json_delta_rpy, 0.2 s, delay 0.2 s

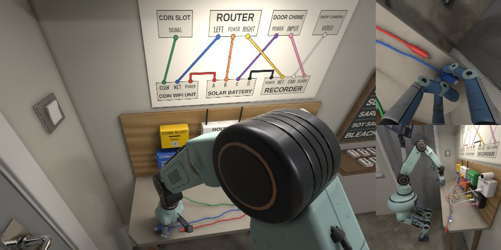R 382 224 775, -1 6 -100, -13 99 6, 28, tips 0 28 103, 16 10 147, -17 10 147. Base. Head -8 34. Camera 69 198 1428, 82 -11 -56, -13 -99 0

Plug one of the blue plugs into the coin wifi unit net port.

{"arm": {"position": {"x": 0.1, "y": -0.6, "z": -0.8}, "index": {"index_x": 0.0, "index_y": 0.4, "index_z": -1.1}, "middle": {"middle_x": 1.7, "middle_y": -0.2, "middle_z": -0.2}}}
